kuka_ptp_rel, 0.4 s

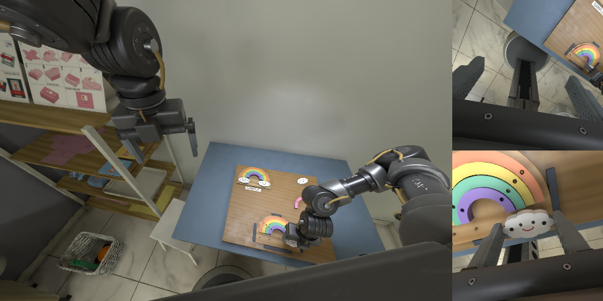R joints 66 50 -124 132 -56 -45 5, 240 -314 893, 0 0 -100, -39 -92 0, 65. L joints 154 9 -124 121 -38 44 -156, 378 81 1349, 0 0 -100, 0 -100 0, 110. Torso joints 908. Base. Camera 129 -13 1604, 68 -11 -73, -16 -99 0

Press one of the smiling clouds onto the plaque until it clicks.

R: PTP_REL {A1 -0.94, A2 0.08, A3 0.02, A4 -0.59, A5 0.80, A6 -0.40, A7 -2.24}
R: GRIP(51.8)
L: PTP_REL {A1 0.03, A2 -0.02, A3 0.06, A4 0.03, A5 0.01, A6 0.01, A7 0.08}
